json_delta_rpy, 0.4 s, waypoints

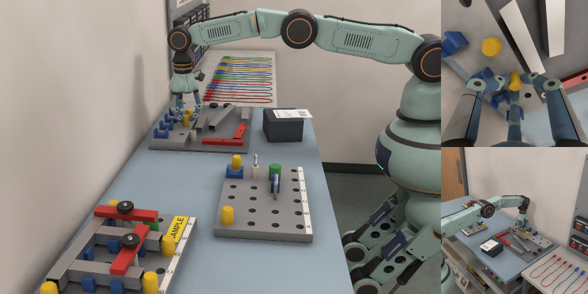R 688 -22 909, -1 1 -100, -51 86 1, 19, tips 0 -17 146, 16 10 146, -14 9 146. Base. Camera 425 1221 1370, 11 -91 -41, -99 -12 0

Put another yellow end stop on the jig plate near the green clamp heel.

{"arm": {"position": {"x": -7.2, "y": 7.7, "z": 31.5}, "grip": 0.03, "thumb": {"thumb_x": 0.0, "thumb_y": 13.0, "thumb_z": -6.0}, "index": {"index_x": -16.0, "index_y": -10.5, "index_z": -8.5}, "middle": {"middle_x": 14.0, "middle_y": -8.5, "middle_z": -7.5}}, "base": {"forward": 0.0, "left": -0.1, "turn_left": 0.0}}
